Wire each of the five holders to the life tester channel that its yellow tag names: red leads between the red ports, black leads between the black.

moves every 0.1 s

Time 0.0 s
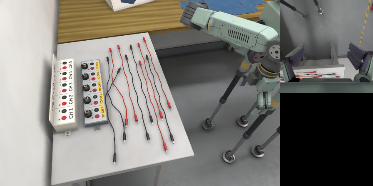C552 R601661371500600500514500401120e554622445

hold
B505501500
B517502500
B533504499
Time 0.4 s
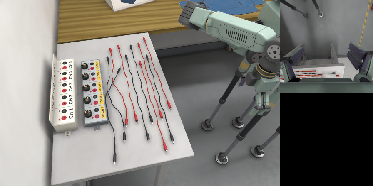C552 R598660370500600500514500401120e551622444

B546505499
B553506498
B552506499
B545506499
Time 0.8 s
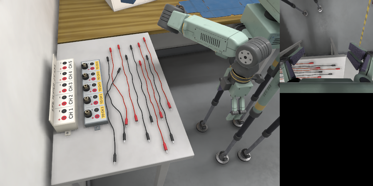C552 R576661365500600500513500401120e531622439

B531504499
B514502499
hold
hold
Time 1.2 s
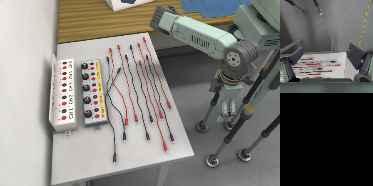C552 R570661363500600500513500401120e522622437

hold
hold
hold
R497500502500502500460
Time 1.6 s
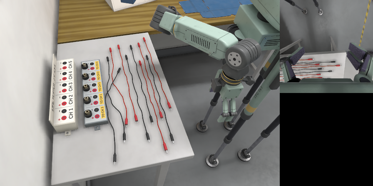C552 R570661364500600500513500401120e523622437

R493499505500504500460
R488498510500507500460
R483497515500511500460
R476497520500515500460
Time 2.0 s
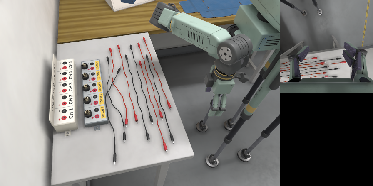C552 R564660368500600500500500400095e523623444

R470496524500519500460
R465496528501522500460
R461495532501524500460
R460494533500525500460
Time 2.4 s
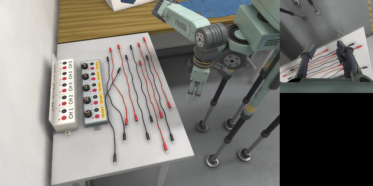C552 R549658381500600500467500406058e526625461

R458494533500526501460
R460495532501524501467
R461495531501524500500
R460495532500525500500
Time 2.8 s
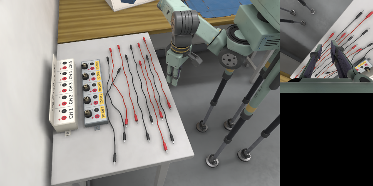C552 R531656394501600500435500424022e532627477

R459494533500525501500
R458494533501525501500
R459495533501525501500
R459495533501526501500
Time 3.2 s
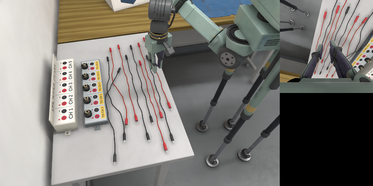C552 R514653409500600500412500453021e539627487

R459494533500526500500
R463495529500523500500
R467496526501520501500
R473496521501516501500
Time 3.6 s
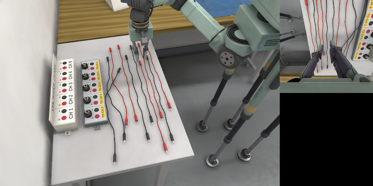C552 R499651421501600500401501484021e543626491

R479497516501513501500
R486498510500509501500
R491499506500505501500
R496499503
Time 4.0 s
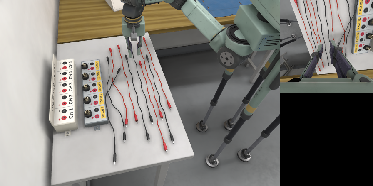C552 R493650425500600500400500496021e544625491

R499500501
hold
hold
R497504501500501500500
R494509502500503500500
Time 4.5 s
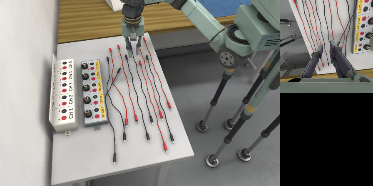C552 R492651426500600500400500496021e544625491

R488517504500505500500
R484525506500506500500
R479531509500508500500
R477536510500510500500
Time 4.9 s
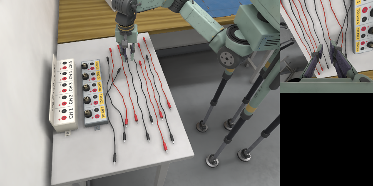C552 R485663429500600500400500507021e542630492

R475538511500510500500
R475538510500510501500
R478533510500509501500
R482528508500507501500
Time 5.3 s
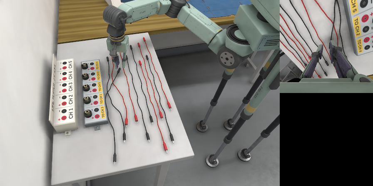C552 R475678433500600500402500520021e539637493

R487519506500505501500
R492512504500504500500
R496506501
hold
